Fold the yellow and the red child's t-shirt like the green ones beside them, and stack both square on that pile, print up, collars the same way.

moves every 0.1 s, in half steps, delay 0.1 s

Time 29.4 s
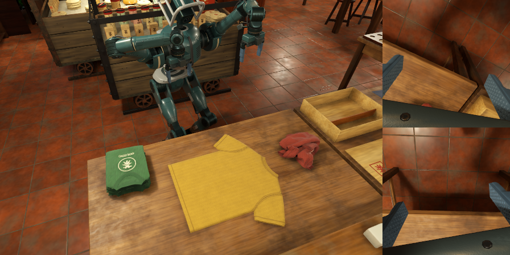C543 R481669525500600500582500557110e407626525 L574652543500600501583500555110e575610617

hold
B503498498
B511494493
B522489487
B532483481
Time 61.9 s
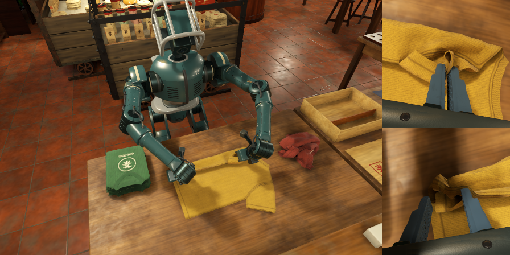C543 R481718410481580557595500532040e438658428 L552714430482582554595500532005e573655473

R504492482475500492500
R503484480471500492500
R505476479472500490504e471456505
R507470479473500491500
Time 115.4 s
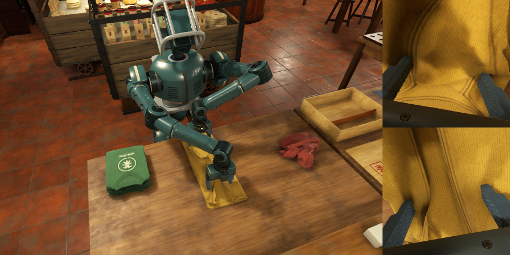C543 R526723399499600499595501531090e461659435 L505723461500600499405500469090e570635478

R496506511 L496506513
R496506511 L496506513
R496506513 L496506513
R496506511 L496506511
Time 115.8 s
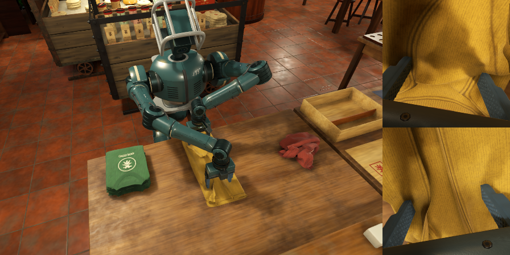C543 R525723401499600499595501532090e458658434 L504723463500600499405500469090e570634478

R496506511 L496506511
hold
L500506506
hold
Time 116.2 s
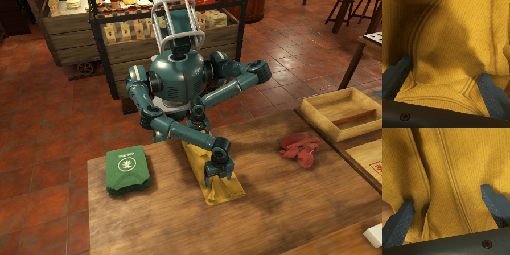C543 R524723402499600499595501532090e457657433 L503723465500600499405499469090e569634478

hold
R501496503e499492502 L501498503
R499486502e499484502 L501488503
R499474502 L502476501
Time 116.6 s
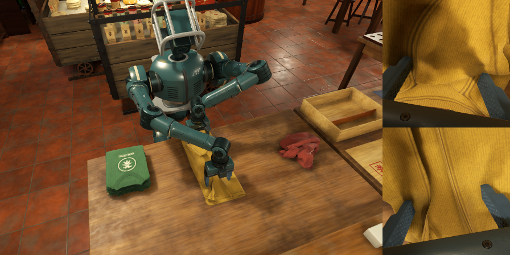C543 R524723402499600499595501531090e457655434 L504723465500600500405500469090e570634479

R500464500 L503466499
R500462500 L504464499
R498466499500502500497 L506466500500500500497
R496474499503508499497 L506472500500506500500
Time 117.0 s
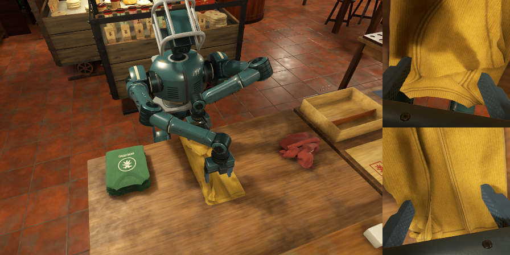C543 R524715402499600500595501531087e456652434 L505715465500600500405500469087e572630482

R497482497503516497496 L509478497497514501496
R494490494506526496500 L518482496497522503500
R490494492508532494495 L526484492496528505495
R485494489509534492500 L534486488496530505500
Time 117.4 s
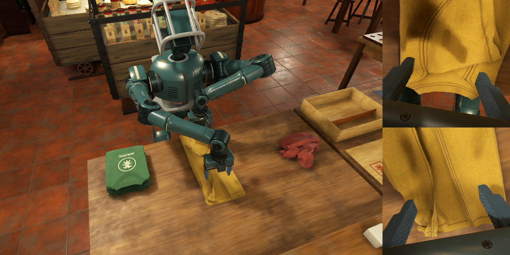C543 R523712401503600504599497514078e454651433 L508710464497600498401497484078e578630485

R483494488509534492495 L541488484494530504495
R480494485509536492500 L549486481494530504500
R480496485508536494495 L552488477497530503496
R478496484508536494500 L555488474496530505500e547514541
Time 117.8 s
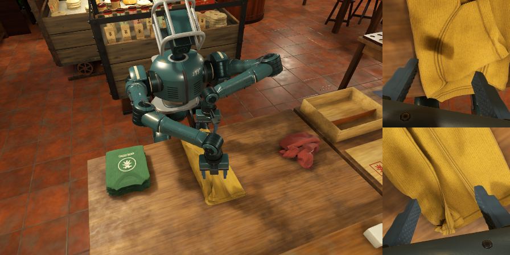C543 R519710398509599508599492490069e448651431 L517708461493600495400494504069e589634493

R479496482508536494495 L558490473494530504495
R477496482509536492500 L559490469494530504500
R479498482509534492496 L558492467495530503495
R480498483508534494500 L554494465494530504500
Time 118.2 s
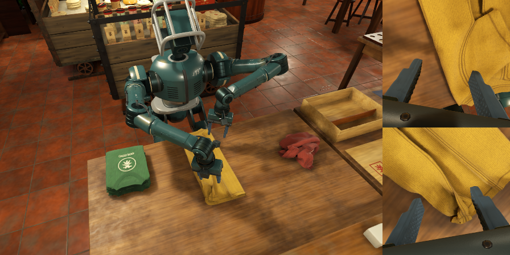C543 R514710394518598511591488460059e441652430 L531705454488599494405490529059e597638501

R482498483508536494495 L551494462494532504495
R486498485506536494500 L545496460494532504500
R489498484506534494496 L537496458494530504496
R494498487508534494500 L532498456494530504500
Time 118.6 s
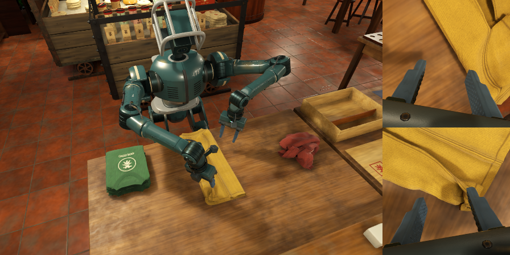C543 R511709391525596511576487437050e436652429 L541704445483598493414488550050e601643504

R499500489508532494500 L525498456494530504500
R501500492508524494500 L518500453492526504500
R501500492508518496497 L515502450490524505500
R503502491508516496500 L512502447489524507500e491510482
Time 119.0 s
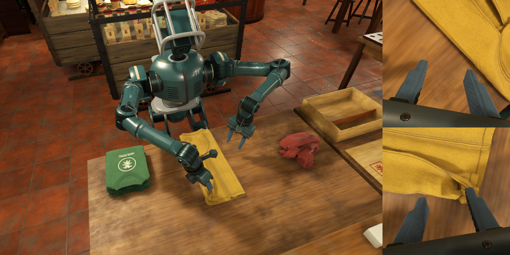C543 R510709389531595511562489422047e434653428 L545704435477597492427489567050e600647501

R504502493507516498500 L508504444489524507496
R503502492507518498500 L505506441488524504500
R503502492509516499500 L504508438488524504496
R503502491509516497500 L503508435490522505500
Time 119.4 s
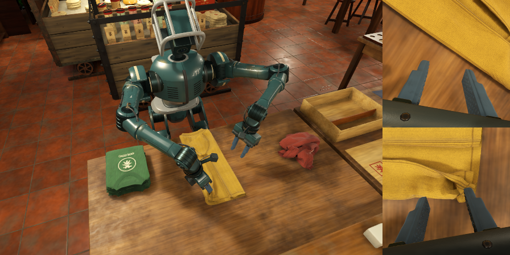C543 R511709387533593512553492415047e435654428 L547705424472595489439491579046e597650495

R503502491508516496496e504500499 L502510433489522507500
R503502492508516496500 L498512432489524507500
R504502493507516498500 L494512430487524506497
R504502493507516498500 L492512430488522504500
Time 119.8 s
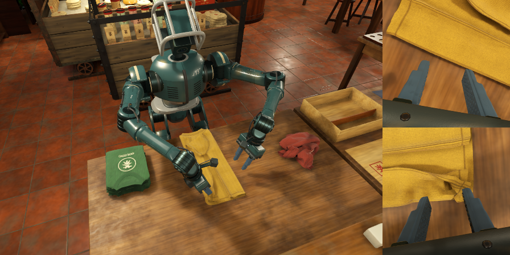C543 R512710385537592514542497409043e436655428 L547708409465593488454495589043e589656485

R504502493505514497500 L493512434491520503500
R504502495505510497500 L491510446492516504500
R502502494504508499500 L492508461495510503500
L496504480496506501500
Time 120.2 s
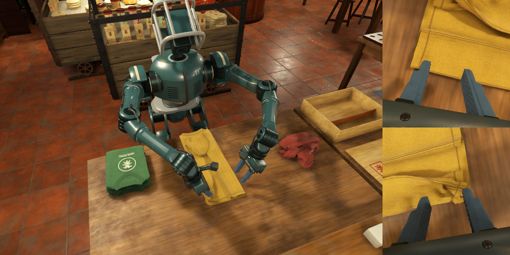C543 R513710384540591514533500406043e437656428 L545710396460591487467499594043e579660477

hold
hold
hold
R505504497501500498500 L502504494
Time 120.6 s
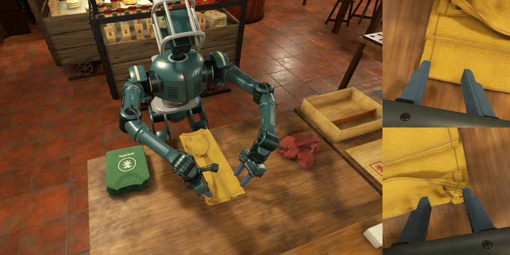C543 R513710384540591514532501405043e437656428 L544710395460591487469500595043e578660476

R511508493 L502508488501500503500
R515514488503500499500 L502512482503500503500
R518516485504500499500 L503514480
R517518487 L500518481501500503500
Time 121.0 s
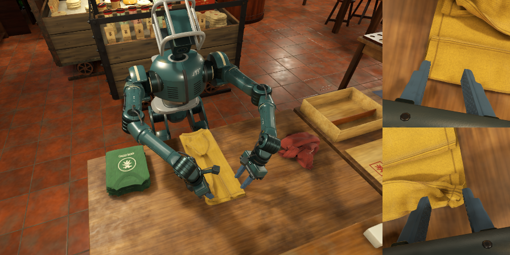C543 R515712382541590515532502405043e444659429 L545712392459590488469499595043e573662473

R514518490504500501500 L501520485503500503500
R507520492 L501520490
R503522497 L500520494
R503520499 L501520498
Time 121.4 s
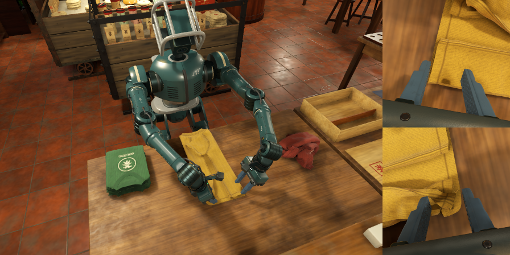C543 R517716380540590517532504405043e451663431 L545717389457590489469497595043e566665470

R503520499 L501520498
R501520498 L501520498
R501518498 L498518499
R500516500 L498516499
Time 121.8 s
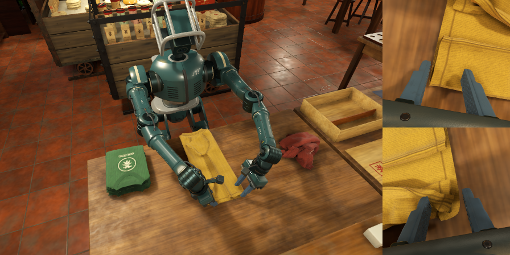C543 R518721379540590517532504405043e453666431 L545721389458590489469497595043e566667470

R502512501 L500512500
hold
hold
hold
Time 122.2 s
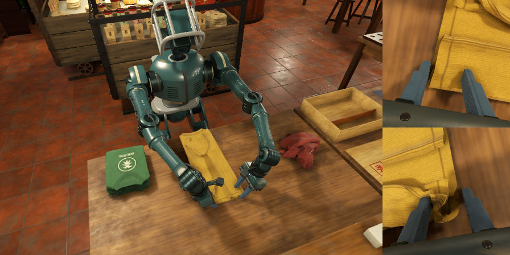C543 R518723380540590517532504405043e453667432 L545723389458590489469497595043e565668470

R498502499 L501502498
R498504499 L501504498
L500504500
hold
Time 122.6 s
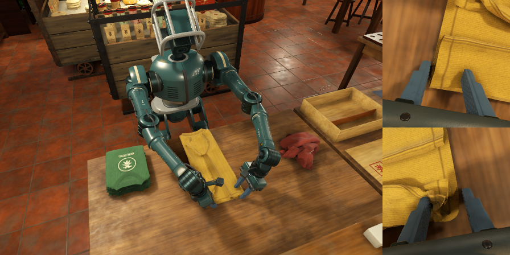C543 R518723380540590517532504405043e453667432 L545723388458590489469497595043e565668469

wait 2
R500504500 L500506500
R500506500
R501506498 L500506500
hold
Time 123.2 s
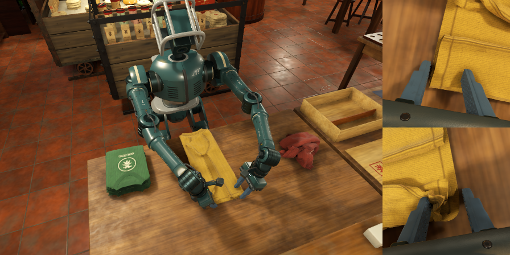C543 R518723380540590517532504405043e454667432 L545723389458590489469497595042e565668469

hold
hold
R500506500500500500495 L500506500500500500495
hold
R500506500500500500495
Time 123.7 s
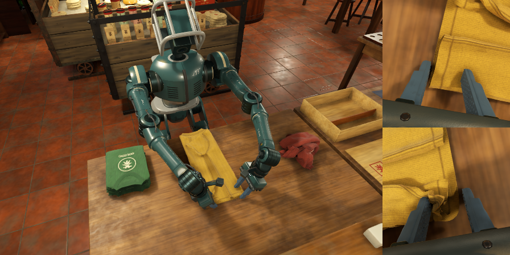C543 R518723380540590518532504405039e453667432 L545723389457590489469497595038e565668470

R501506498
hold
hold
R501506498500500500495 L501506498500500500495
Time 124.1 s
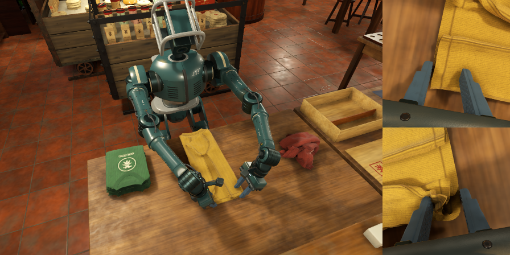C543 R518723380540590518532504405037e453667432 L545723389457590489469497595038e565668469

hold
L500506500
R500506500
R500506500498500499495 L501506498501500498495
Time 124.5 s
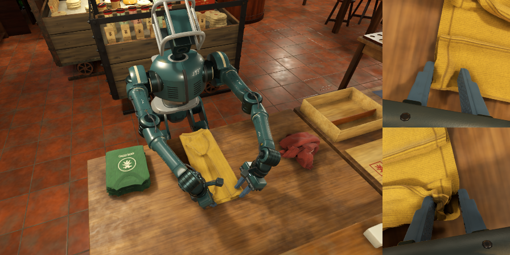C543 R518723380541590518532504405033e453667432 L545723389457590489469497595033e566668470

L500506500
R500506500499502502495 L500506500500500500495
L499506502
R499506502500500500495 L499506502500500500495
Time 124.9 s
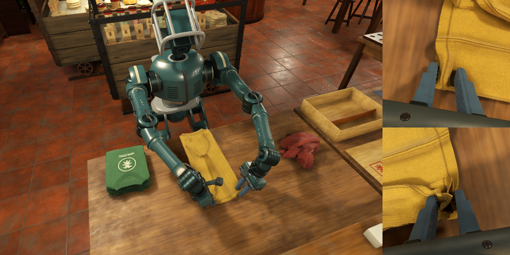C543 R518723380540590517531504405023e451666431 L545723389457590489469496595023e566668470

R499506504 L499506504
R499506504500500500495 L499506504501500498495
R499506504 L499506504
R499506504500500500496 L499506504500500500496
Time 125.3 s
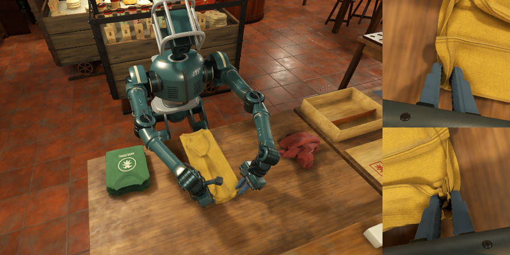C543 R517723381541590517532504405014e449666430 L544723390457590489469496595014e568668471

R498506506 L498506506
R498506506499500502497 L498506506500500500497
R497506508 L497506508
R497506508500500500497 L497506508500500500497
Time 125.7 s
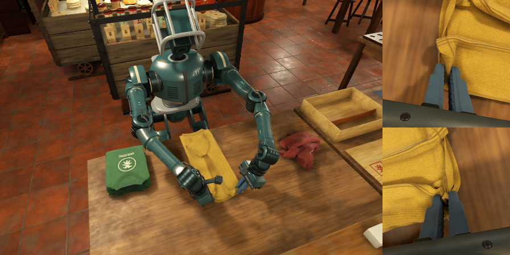C543 R517723382541590517532504405008e446665429 L544723391457590489468497595008e571668472

R495506509 L497506508
R495506509 L497506508
L498506506
hold
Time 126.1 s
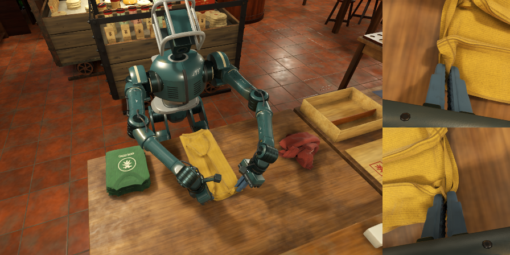C543 R516723384541590517532503405005e443664429 L543723393457590489468497595006e574668473

L499506502501500498505
hold
hold
hold
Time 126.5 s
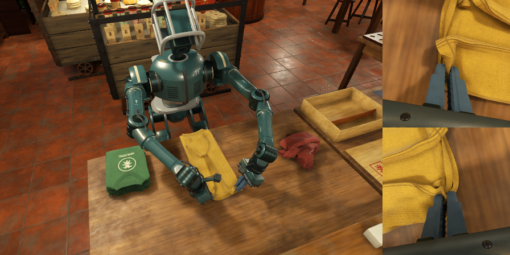C543 R516723384541590517532503405005e443664429 L543723393457590488468497595006e574667474

hold
R499500502 L499500502
R499494504497500501500 L499494504498500499500
R499484504496500501500 L499484504496500499500
R499476504496500499500 L499476504494500498500
R498472506494500498500 L499472504494500498500
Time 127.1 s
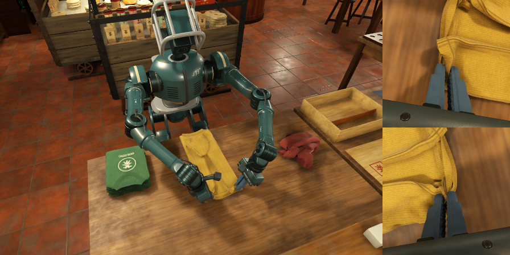C543 R516721384541590515532502405005e440662428 L543721393458590487468499595006e577666475

R498470506494500498500 L498470506494500498500
R498470506494500498500 L498470506494500498500
R498472506494500498500 L498474506496500499500
R499478504 L499478504496500499500
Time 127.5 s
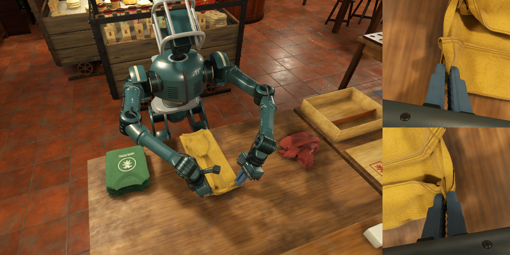C543 R516714386542590511532496405005e435657428 L543714395460590483468504595006e581662478

R499484502498500499500 L499484502
L499492502498502499500
hold
hold
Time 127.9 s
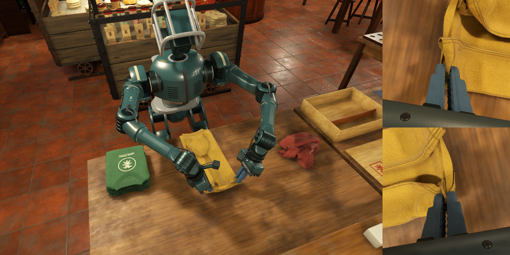C543 R516712386543590510532496405005e434656428 L543712395460590482469505595006e582661478

hold
hold
R498490506498500499500 L499490504498500499500e508488509
R496478511494500498500 L496478511496500499500e516478516
R494466517492500497500e472466503 L495466520494500498500
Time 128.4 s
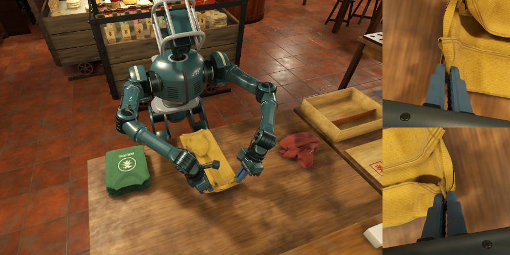C543 R515710387543590509532494405005e432655428 L542710396460590481469506595006e583659480

R492460523492500497500 L492462523492500497500
R491456527492500497500 L491458527492500497500
R490462528492500497500 L490462528492500497500
R490464530492500497500 L490464530492500497500
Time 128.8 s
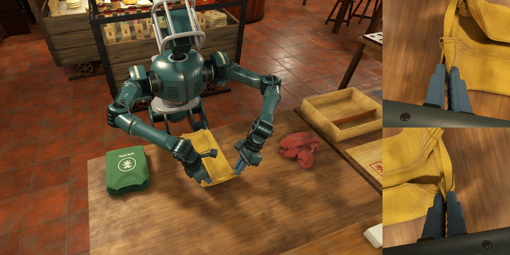C543 R514702392545589504531488406005e424647429 L541702401462589476469512594006e589653485

R488468534494500498500 L488468534494500498500
R488472534494500498500 L488472534494500498500
R488476534494500498500 L488476534494500498500
R488478534496500499500 L488478534494500498500
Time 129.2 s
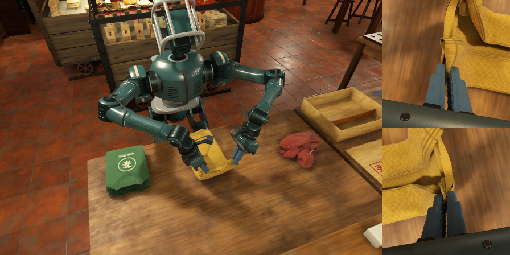C543 R511695399546589499531483407005e417642432 L538695408464589471469517593006e594649491

R489482532496500499500 L489482532496500499500
R492488525 L492488525498500499500
R494494519498498499500 L494494519498500499500
R497498509 L497498509
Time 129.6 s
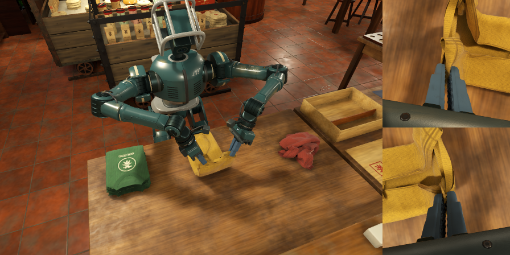C543 R509692405547588497531480407005e412639433 L536692414464588469469520593006e596647495

hold
hold
B499500500
B492500500
B479500500
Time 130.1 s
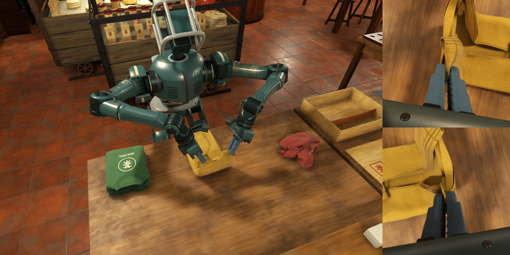C543 R509692407547588497532480407005e412639434 L536692416464588469469520593006e596647496

R499498504498502499500 B464500500
B452500500
L499498504498500499500 B445500500
B443500500
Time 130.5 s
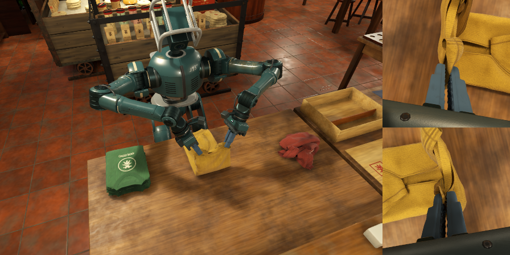C543 R504692422547588496531480407005e406639452 L530692431464588469469521593006e590647514

B447500500
B456500500
B469500500
B486500500
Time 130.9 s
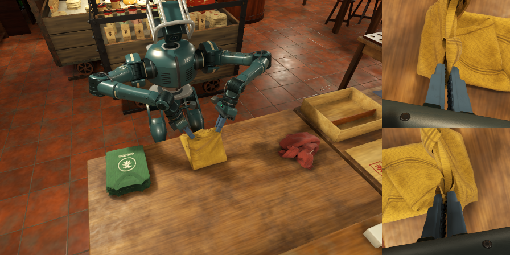C543 R496691443547588496531479407005e399639471 L523692452465588468469521593006e584647533

hold
hold
L501500498
hold
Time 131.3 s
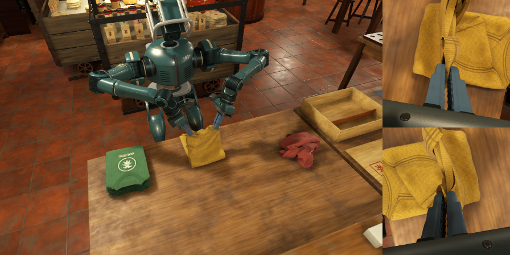C543 R496692444547588497531480407005e399639471 L523692453465588468469521593006e584647534

hold
hold
R497506509496500499500 L497506509496500499500
R494512519492500497500 L494510519492500497500
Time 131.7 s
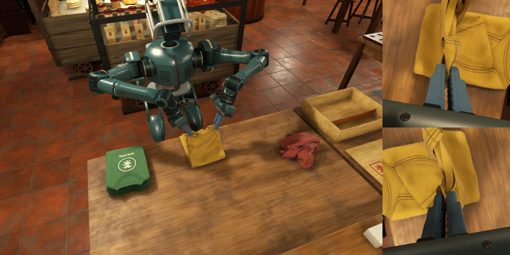C543 R496692445548588496531479407005e398639472 L523692453465588468469521593006e584647534

R489516528489500496500 L490516528489500496500
R487520533487500496500 L487522533487500496500
R485526537484500497500 L487526538485500495500
R487526538482500496500 L487526538485500495500
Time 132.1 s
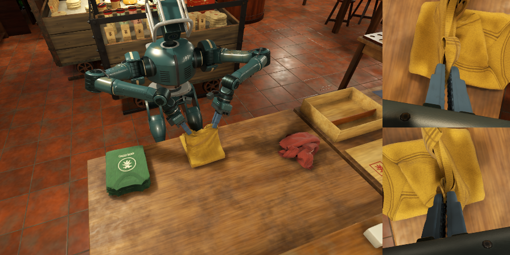C543 R493696451550586488530470409005e392638474 L521696460467586460470530590006e588648540

R488528534483500494500 L488528536483500494500
R490528530483500494500 L487528532483500494500
R491528527485500495500 L490528528487500496500
R492526525489500496500 L492528525491500497500
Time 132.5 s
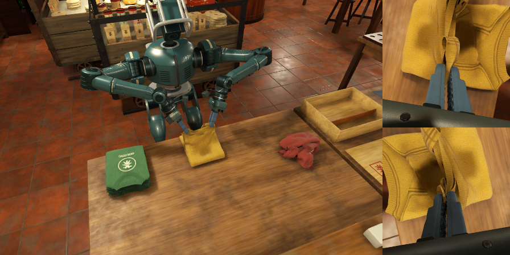C543 R491702459554581477529457415005e389637475 L518702468471581449471543585006e591650544

R492528523491500497500e498506499 L492528523491500497500
R494528519491500497500e499508497 L493528521491500497500
R494526517492500497500 L494526517492500497500
R496524513492500497500 L496524513492500497500
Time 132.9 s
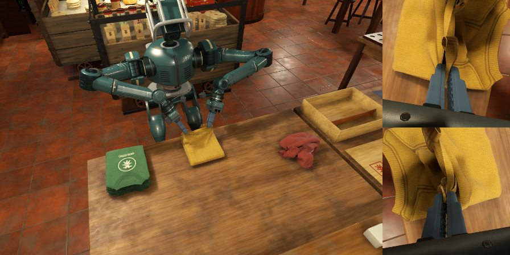C543 R490708464556578472528451417004e388640475 L516708472472578444472549583006e593653546

R497520508492500497500 L497520509495500496500
R498514506 L500514506494500498500
R499506504498500499500 L499508502
hold
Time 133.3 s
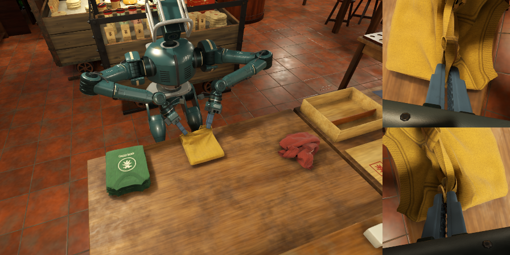C543 R489711465557576469527447419004e388643474 L516711474473576441473553580006e593656546

hold
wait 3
L501498498
hold
hold
